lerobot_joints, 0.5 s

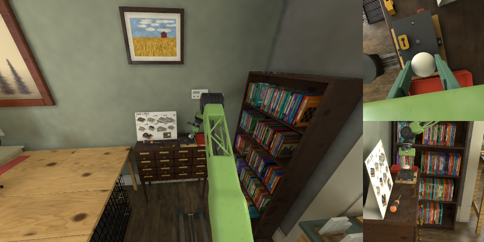R joints 19 54 73 25 58 -110, 1006 -230 69, 8 35 -93, 97 -22 0, 50. Torso joints 632. Camera 28 168 744, 86 -26 -43, -29 -96 0
{"j1.pos": 18.7, "j2.pos": 54.1, "j3.pos": 73.4, "j4.pos": 24.9, "j5.pos": 57.5, "j6.pos": -110.2, "grip.pos": 48, "t1.pos": 631.9}

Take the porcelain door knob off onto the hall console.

{"j1.pos": 18.6, "j2.pos": 52.2, "j3.pos": 72.3, "j4.pos": 24.1, "j5.pos": 60.2, "j6.pos": -108.7, "grip.pos": 40, "t1.pos": 631.9}
